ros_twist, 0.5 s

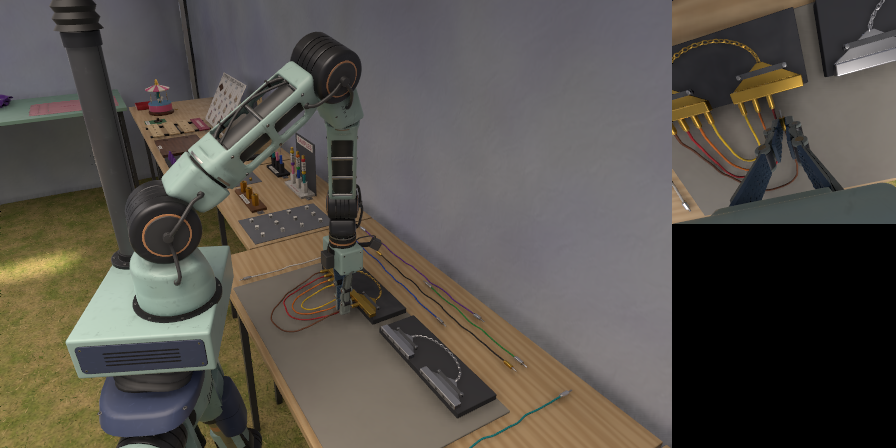R 341 258 52, 0 0 -100, 39 -92 0, 8. Base. Camera 254 -689 791, 7 88 -47, 100 -8 -1

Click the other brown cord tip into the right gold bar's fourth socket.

twist: {linear: {x: 0.055, y: -0.001, z: -0.018}, angular: {x: 0.00, y: 0.00, z: 0.00}}
gripper: {position: 0.000}
cmd_vel: {linear: {x: 0.000, y: 0.000}, angular: {z: 0.000}}
